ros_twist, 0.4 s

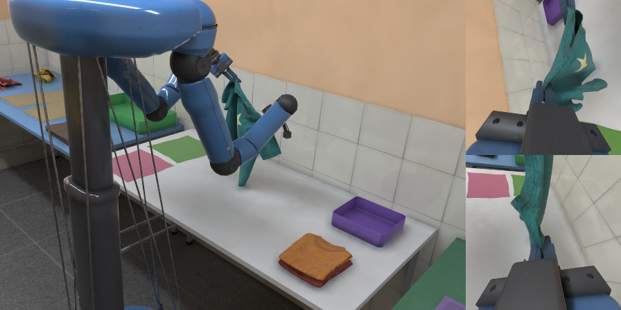R 598 -88 344, 37 69 -62, 92 -17 36, 7. L 637 100 474, 52 -53 -67, -57 37 -73, 6. Base. Camera -753 -1111 953, 69 60 -40, 67 -74 5

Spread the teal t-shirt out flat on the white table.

right_twist: {linear: {x: 0.038, y: -0.051, z: 0.066}, angular: {x: -0.44, y: -0.20, z: -0.17}}
right_gripper: {position: 0.006}
left_twist: {linear: {x: 0.016, y: 0.023, z: -0.015}, angular: {x: 0.08, y: 0.00, z: 0.40}}
left_gripper: {position: 0.005}
cmd_vel: {linear: {x: 0.000, y: 0.000}, angular: {z: 0.000}}
